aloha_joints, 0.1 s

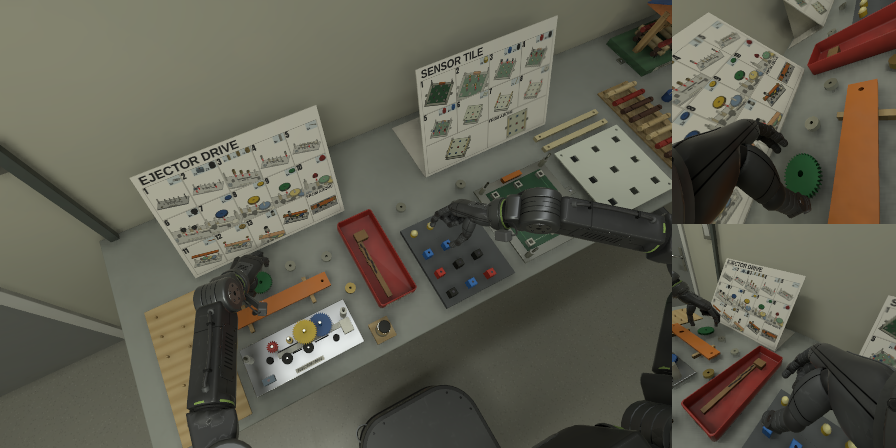R joints 99 60 -96 110 89 -43 51, 537 -139 162, -10 49 -87, 98 20 0, 31, tips 13 10 105, 12 70 105, 5 37 62, -8 34 55, -18 33 50. L joints 94 44 -109 63 119 -43 -31, 660 270 47, 0 0 -100, -77 64 0, 64, tips 13 -1 104, 20 -78 105, 6 -77 105, -8 -34 55, -18 -32 50. Torso joints 643. Base. Camera 345 216 940, 37 -18 -91, -44 -90 0
[1.635, 0.760, -1.903, 1.104, 2.070, -0.753, -0.545, 0.79, 0.013, -0.001, 0.104, 0.020, -0.078, 0.105, 0.006, -0.077, 0.105, -0.008, -0.034, 0.055, -0.018, -0.032, 0.050, 1.728, 1.042, -1.680, 1.922, 1.555, -0.758, 0.895, 0.39, 0.013, 0.010, 0.105, 0.012, 0.070, 0.105, 0.005, 0.037, 0.062, -0.008, 0.034, 0.055, -0.018, 0.033, 0.050, 0.643, 0.000, 0.000, 0.000]

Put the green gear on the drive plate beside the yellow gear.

[1.633, 0.760, -1.905, 1.108, 2.064, -0.743, -0.540, 0.79, 0.013, -0.001, 0.104, 0.020, -0.078, 0.105, 0.006, -0.077, 0.105, -0.008, -0.034, 0.055, -0.018, -0.033, 0.049, 1.727, 1.041, -1.680, 1.921, 1.557, -0.758, 0.894, 0.40, 0.012, 0.009, 0.105, 0.012, 0.069, 0.105, 0.005, 0.037, 0.062, -0.008, 0.034, 0.055, -0.018, 0.033, 0.050, 0.643, 0.000, 0.000, 0.000]
